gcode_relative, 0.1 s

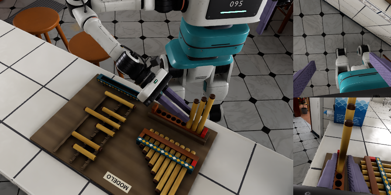R 461 -235 1010, 60 68 -43, 75 -66 0, 23. L 289 98 1200, 0 0 -100, 0 -100 0, 128. Base. Camera 894 -470 1668, -62 14 -77, 17 98 4

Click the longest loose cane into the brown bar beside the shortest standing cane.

T1 G91 G1 X-6.5 Y-12.6 Z4.8 A-0.3 B0.4 C0.0 S23.2
